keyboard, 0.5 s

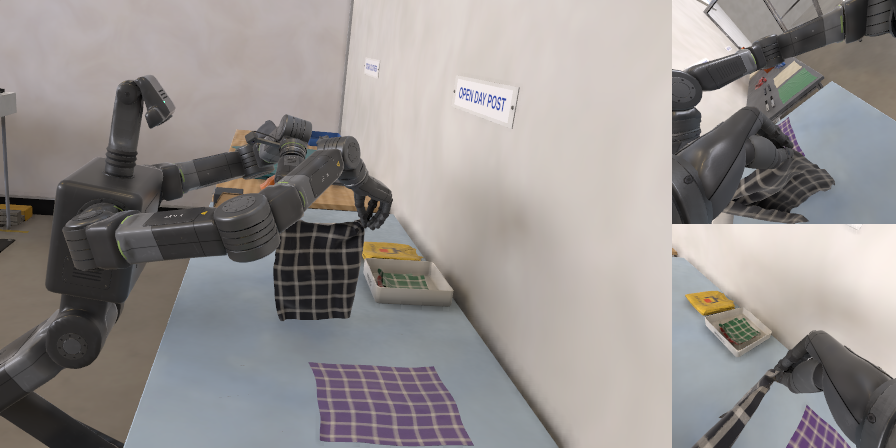R 108 380 1377, -1 95 30, 88 -14 46, 0, tips 12 42 124, 22 51 126, 4 49 125, -13 47 122, -27 49 110. L -87 379 1358, 1 98 -20, -6 20 98, 0, tips 15 -41 125, 21 -52 126, 4 -49 126, -13 -47 121, -28 -49 109. Base. Camera 674, 3 28 96, 100 -10 0

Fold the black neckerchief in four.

R> a9 r6 w71 L> a10 r6 w71
